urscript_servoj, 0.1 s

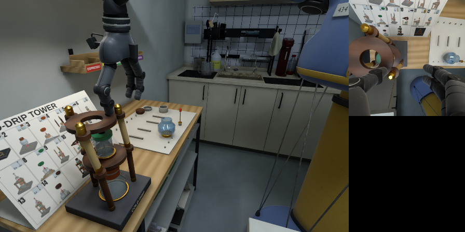R joints 110 4 -125 74 -70 24 -78, 898 4 323, 3 -15 -99, -57 -82 11, 87, tips 0 -60 175, 15 50 178, -15 51 178. Torso joints 847. Base. Camera 873 518 492, -21 -89 -40, -97 23 1
servoj([1.9257, 0.0681, -2.1902, 1.2975, -1.2273, 0.4123, -1.3636])
rq_move(109)
set_thumb([0.000, -0.060, 0.175])
set_index([0.015, 0.050, 0.178])
set_middle([-0.015, 0.051, 0.178])
set_torso([0.847])
set_base([0.000, 0.000, 0.0000])

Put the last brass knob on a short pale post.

servoj([1.9304, 0.0580, -2.1937, 1.2853, -1.2396, 0.4260, -1.3724])
rq_move(107)
set_thumb([0.000, -0.060, 0.176])
set_middle([-0.015, 0.051, 0.179])
